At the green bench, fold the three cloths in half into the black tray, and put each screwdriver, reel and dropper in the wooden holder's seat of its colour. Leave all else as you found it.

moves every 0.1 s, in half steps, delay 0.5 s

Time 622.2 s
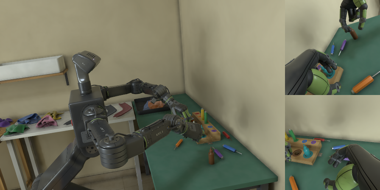C516 R542632512497577564600500505035t515522624i524572626m506571625r490540566l478539559e464595427 L538637555512598485422519559030t515475624i524430625m506430625r490460566l479461560e478600644

L494508500
hold
hold
hold
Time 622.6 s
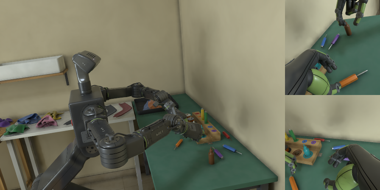C516 R542631512497577564600500505035t515522624i524572626m506571625r490540566l478539560e464594427 L533646551495597478415508552031t515476624i524430625m506430625r490460566l478461560e478605642

hold
L498500502
L498504502
L498508502
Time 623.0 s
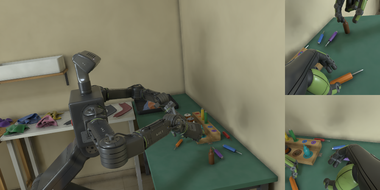C516 R542631512497577564600500505035t515522624i524572626m506571625r490540566l478539560e464594427 L532649550491596475414505550031t515476624i524430625m506430625r490460566l478461560e478607642

L500508500500500502500
L500508500
L498510502502502500500
L498510502502502500500
L498508500
L498508500
